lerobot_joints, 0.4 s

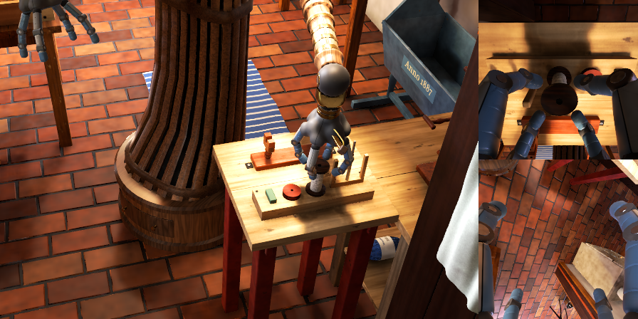R joints -16 9 -6 109 21 -102 -3, 570 45 329, 9 39 -92, 84 47 28, 195, tips 0 -110 179, 109 0 179, 0 109 179, -109 0 179. L joints -72 -35 104 70 34 -81 147, 328 789 132, 0 0 -100, 99 14 0, 71, tips 0 46 178, 46 0 179, 0 -45 179, -45 0 178. Torso joints 697. Camera 1533 1362 1312, -61 -43 -67, -60 80 4
{"right_j1.pos": -15.5, "right_j2.pos": 8.6, "right_j3.pos": -5.5, "right_j4.pos": 108.5, "right_j5.pos": 20.6, "right_j6.pos": -102.5, "right_j7.pos": -3.3, "right_grip.pos": 100, "right_thumb_x.pos": 0.0, "right_thumb_y.pos": -109.6, "right_thumb_z.pos": 178.9, "right_index_x.pos": 109.4, "right_index_y.pos": 0.0, "right_index_z.pos": 179.0, "right_middle_x.pos": 0.0, "right_middle_y.pos": 109.4, "right_middle_z.pos": 179.0, "right_ring_x.pos": -109.4, "right_ring_y.pos": 0.0, "right_ring_z.pos": 179.0, "left_j1.pos": -72.0, "left_j2.pos": -34.7, "left_j3.pos": 104.3, "left_j4.pos": 70.1, "left_j5.pos": 33.6, "left_j6.pos": -81.3, "left_j7.pos": 147.4, "left_grip.pos": 36, "left_thumb_x.pos": 0.0, "left_thumb_y.pos": 45.6, "left_thumb_z.pos": 178.5, "left_index_x.pos": 45.7, "left_index_y.pos": 0.0, "left_index_z.pos": 178.8, "left_middle_x.pos": 0.0, "left_middle_y.pos": -45.2, "left_middle_z.pos": 178.5, "left_ring_x.pos": -45.2, "left_ring_y.pos": 0.0, "left_ring_z.pos": 178.5, "t1.pos": 697.4}

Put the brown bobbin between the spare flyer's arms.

{"right_j1.pos": -15.5, "right_j2.pos": 8.6, "right_j3.pos": -5.5, "right_j4.pos": 108.5, "right_j5.pos": 20.6, "right_j6.pos": -102.5, "right_j7.pos": -3.3, "right_grip.pos": 100, "right_thumb_x.pos": 0.0, "right_thumb_y.pos": -109.6, "right_thumb_z.pos": 178.9, "right_index_x.pos": 109.4, "right_index_y.pos": 0.0, "right_index_z.pos": 179.0, "right_middle_x.pos": 0.0, "right_middle_y.pos": 109.4, "right_middle_z.pos": 179.0, "right_ring_x.pos": -109.4, "right_ring_y.pos": 0.0, "right_ring_z.pos": 179.0, "left_j1.pos": -72.0, "left_j2.pos": -34.7, "left_j3.pos": 104.3, "left_j4.pos": 70.0, "left_j5.pos": 33.6, "left_j6.pos": -81.2, "left_j7.pos": 147.4, "left_grip.pos": 32, "left_thumb_x.pos": 0.0, "left_thumb_y.pos": 40.7, "left_thumb_z.pos": 178.5, "left_index_x.pos": 39.6, "left_index_y.pos": 0.0, "left_index_z.pos": 178.8, "left_middle_x.pos": 0.0, "left_middle_y.pos": -41.2, "left_middle_z.pos": 178.5, "left_ring_x.pos": -41.2, "left_ring_y.pos": 0.0, "left_ring_z.pos": 178.5, "t1.pos": 697.4}
